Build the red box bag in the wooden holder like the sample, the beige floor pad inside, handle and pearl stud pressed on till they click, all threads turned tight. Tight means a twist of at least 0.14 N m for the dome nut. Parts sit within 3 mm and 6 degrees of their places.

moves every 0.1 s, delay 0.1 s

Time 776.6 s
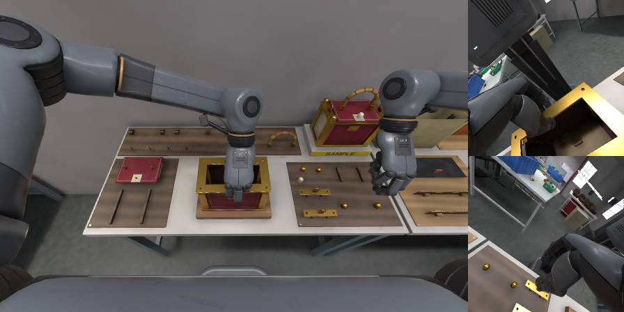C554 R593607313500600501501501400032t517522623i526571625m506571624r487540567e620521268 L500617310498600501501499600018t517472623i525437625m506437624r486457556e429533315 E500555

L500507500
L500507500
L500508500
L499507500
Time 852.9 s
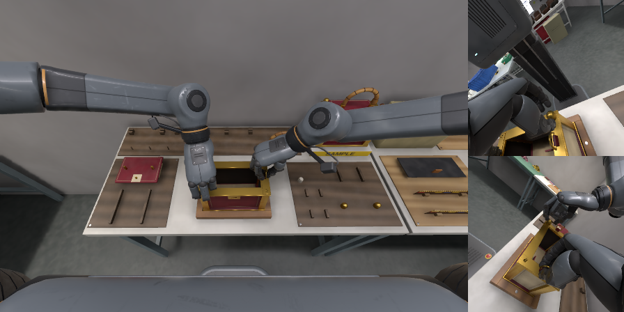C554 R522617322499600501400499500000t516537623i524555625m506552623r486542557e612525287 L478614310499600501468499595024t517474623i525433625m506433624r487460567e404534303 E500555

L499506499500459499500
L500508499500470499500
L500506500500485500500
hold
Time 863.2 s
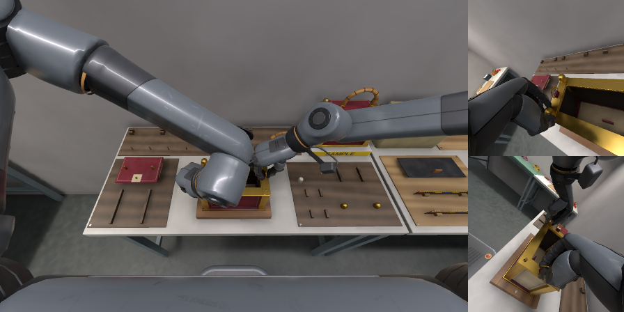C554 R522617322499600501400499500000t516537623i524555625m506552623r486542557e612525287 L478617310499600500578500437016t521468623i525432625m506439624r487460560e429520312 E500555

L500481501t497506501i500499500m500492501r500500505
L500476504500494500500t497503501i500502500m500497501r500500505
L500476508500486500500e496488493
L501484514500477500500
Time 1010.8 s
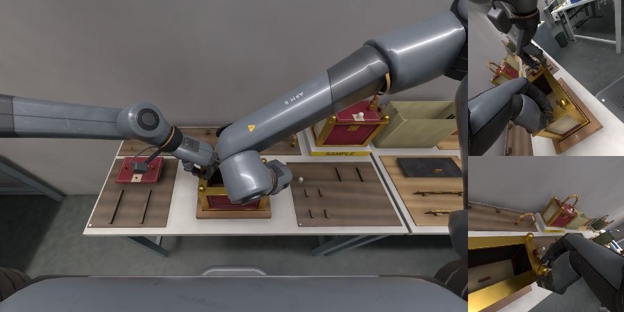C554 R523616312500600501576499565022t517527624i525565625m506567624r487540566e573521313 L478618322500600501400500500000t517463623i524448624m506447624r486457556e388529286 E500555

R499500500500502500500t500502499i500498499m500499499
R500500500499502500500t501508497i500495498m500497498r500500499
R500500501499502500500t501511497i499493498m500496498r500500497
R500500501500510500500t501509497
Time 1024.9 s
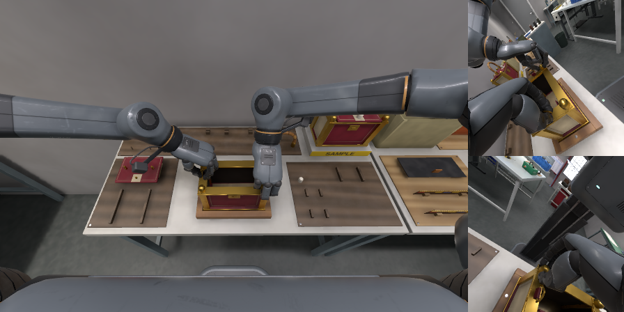C554 R523617312500600500483500401011t516533623i525561624m506561624r486542556e597539305 L478618321500600501400500500000t516463623i524448623m506447624r486457556e388529286 E500555

R502500501501555500500t503516495i499490497m500492497
R502500500501556501500t503517494i499489496m500491496
R502500500501555500500i499488496m500490496
R501500500501553500500
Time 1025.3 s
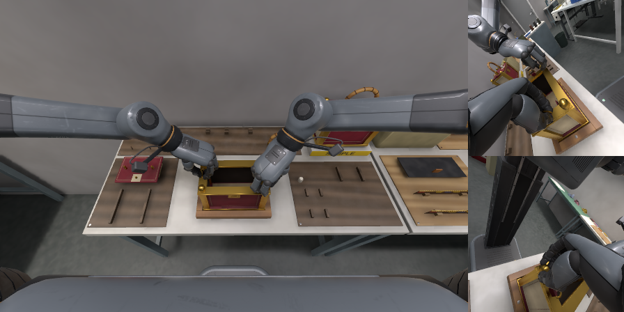C554 R524616312500600500416500445011t517534623i525562625m506561624r486542556e612536290 L478618322500600501400500500000t516463623i524448623m506447624r486457556e388529286 E500555

R501500501501551500500t503516495i499488496e512479472
R501500501501543501500
R501500501501533501500
R501500501501523500500t502514495i499489496m500492496
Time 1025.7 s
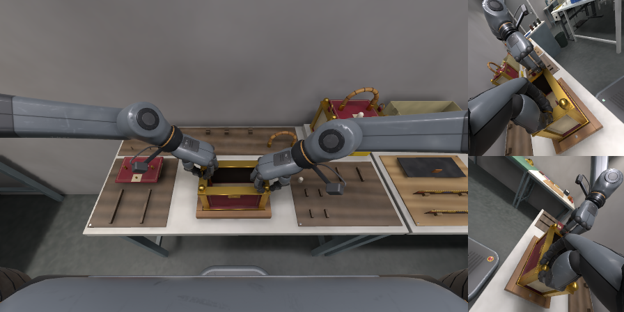C554 R524617312500600500401500516011t517534623i525562625m506561624r486542556e618529279 L478618322500600501400500500000t516463623i524448623m506447624r486457556e388529286 E500555

R501500501501512500500t502513495
Rt502512496m500493497
Rt502513496
Rt502515494i499488496m500491496
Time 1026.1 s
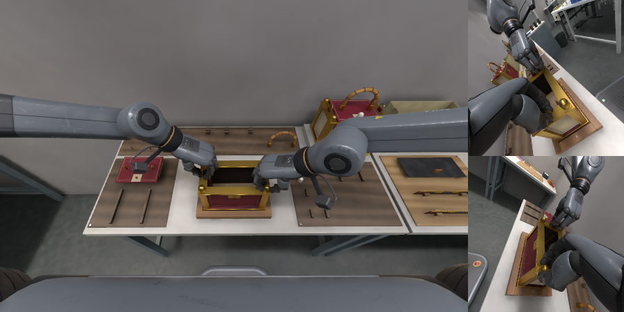C554 R524617311499600500407499538011t517534623i525562625m506561623r486542556e618525278 L478618322500600501400500500000t516463623i524448623m506447624r486457556e388529286 E500555

R501499501501498499500t501509497i499493498m500495498
Rt500502500i500499500m500499500
R500499502501494499500t500499500i500501500m500501500
R500499502501484499500t500498500i500501500m500501500
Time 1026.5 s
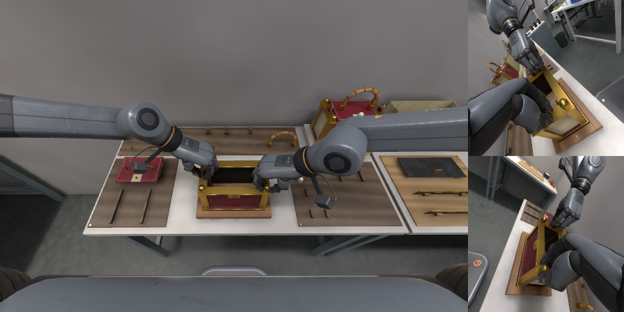C554 R524616311500600501407500536013t517533623i525563625m506562624r486542556e617525278 L478618322500600501400500500000t516463623i524448623m506447624r486457556e388529286 E500555

R500500501501475500500t500498500i500501500m500502500
R500501501501464500500t500498500i500501500m500503500
R500501501500456500500t500497500i500502499
R500499501499450501500
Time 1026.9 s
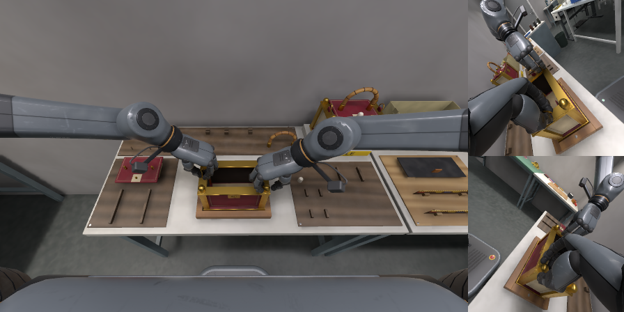C554 R524616312501600502400501495018t518531623i525566625m506565624r486542556e618530280 L478618322500600501400500500000t516463623i524448623m506447624r486457556e388529286 E500555

R500496502499447501500
R499494502500445501500
R499494502500445500500e467503538
R499496501500444499500t500499500m500501500r500499504e463500537
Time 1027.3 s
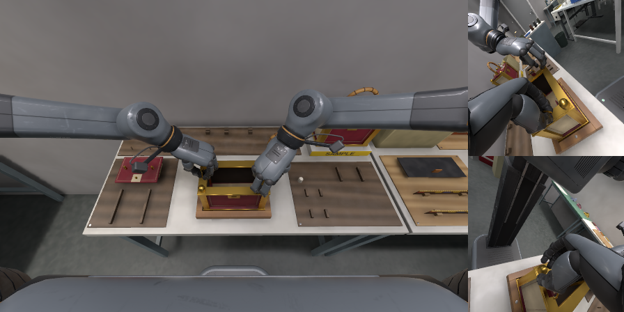C554 R524614312499600501433500426021t517529623i525567624m506565624r486542556e610536293 L478618321500600501400500500000t516463623i524448623m506447624r486457556e388529286 E500555

R499498501500444499500t500498500r500499505e460499534
R499500502501444499500r500499505
R499501502501444499500m500501500r500499506
R499502501501444499500r500499505
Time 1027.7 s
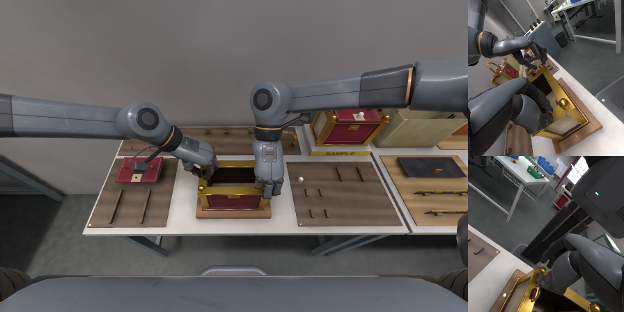C554 R523613312499600500509500400023t517527623i525567624m506566624r487541562e594536307 L478618321500600501400500500000t516463623i524448623m506447624r486457556e388529286 E500555

R499503500501444499500
R500505501501444499500t499499501r500500502e468488512
R500507501501443499500
R500506500501443500500
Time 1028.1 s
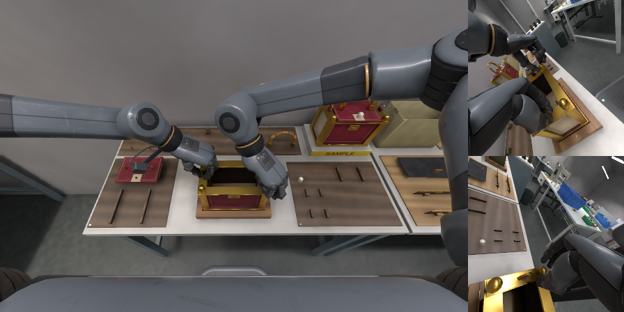C554 R523615312500600500580500440024t517526623i525567624m506567624r487540566e579534314 L478618321500600501400500500000t516463623i524448623m506447624r486457556e388529286 E500555

R500504500501444500500
R500502501501444500500
R500501500500445500500
R500500500500451499500e498478495 Lt509463480i498521489
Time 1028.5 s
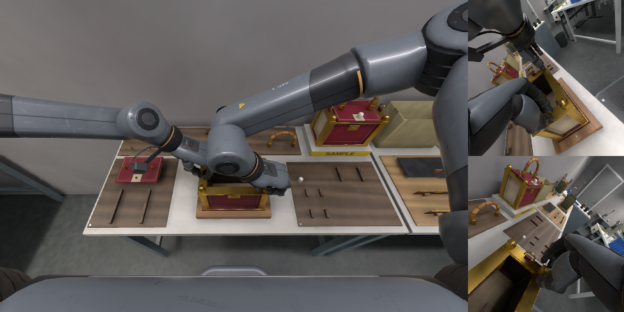C554 R523616312500600501598500519025t516526624i525567624m506567624r487540567e572528315 L478618321500600501400500500000t516463623i524448623m506447624r486457556e388529286 E500555

R501500500500459499500
R500500500500473500500
hold
hold
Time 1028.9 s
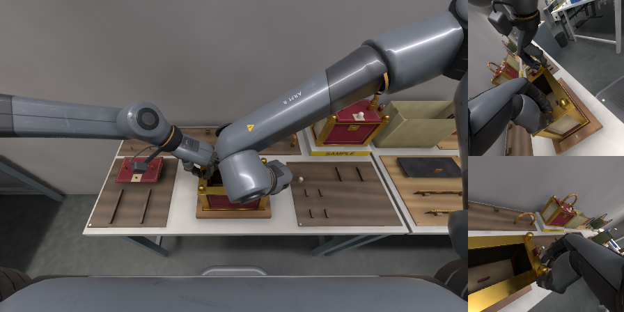C554 R523616312500600501576499565025t516526624i525567624m506567624r487540567e573521313 L478618322500600501400500500000t517463623i524448624m506447624r486457556e388529286 E500555

Rt500502500
R499501501t500506500i500496501m500496501
R498501501500501500500
R499500501500502500500t500505500i500495500m500495500
Rt501504499m500498499
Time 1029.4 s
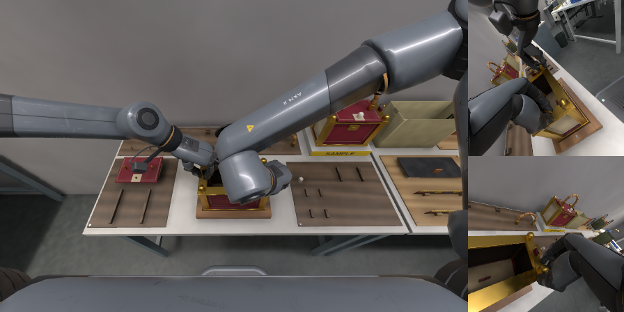C554 R522616312500600501576499565018t516531624i525565625m506564625r487540567e572521313 L478618322500600501400500500000t517463623i524448624m506447624r486457556e388529286 E500555

R500500501500502501500t501511497i500494498m500495498r500500498
R500501501500504500500t502517494i499491497m500493497r500500497
R500500501500513500500t502517494i499491497m500493497
R500500501500525500500t502517494i499491497m500493497r500500497
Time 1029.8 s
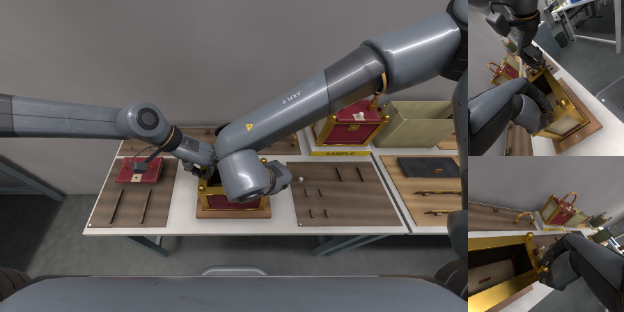C554 R522616312500600501579499561012t516533623i525562625m506561624r487540565e572521313 L478618322500600501400500500000t517463623i524448624m506447624r486457556e388529286 E500555

R500500502500539500500r500500497
R501500502499549500500r500500497
R501500502499554500500t503516495r500500497
R502500502500555500500
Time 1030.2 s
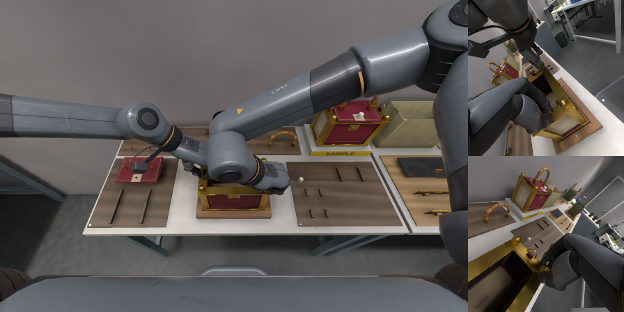C554 R522617312500600501599500513011t516534623i525562624m506561624r487540561e571528315 L478618321500600501400500500000t517463623i524448624m506447624r486457556e388529286 E500555

R502500501500556500500t503515495r500501497e515515498
R502500501500556500500
R502500501500555500500i499493498m500495498r500501498
R502500501500555500500t502515495r500501499
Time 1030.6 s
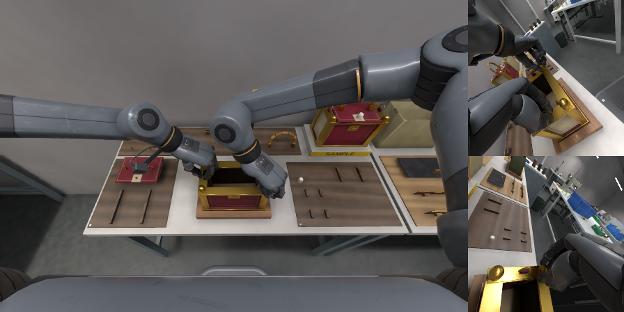C554 R523617312500600501576500436012t516533623i525562624m506561624r487541558e578535314 L478618321500600501400500500000t517463623i524448624m506447624r486457556e388529286 E500555

R502500501500556501500r500501499
R502500501500556501500t502514496r500501499e539503479
R502500500500555501500
R502500500500555501500
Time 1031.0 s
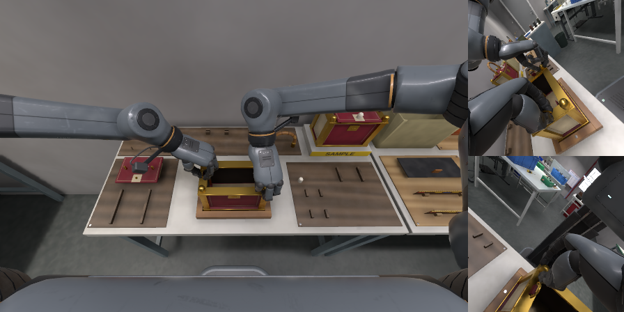C554 R523617312500600501504501400012t516534623i525562624m506561624r486542557e592539308 L478618321500600501400500500000t517463623i524448624m506447624r486457556e388529286 E500555

R502500500500556501500t503513496
R502500500500556500500t503512496
R501500500500556500500i499493498
R501500500501555501500t503511497e528485460
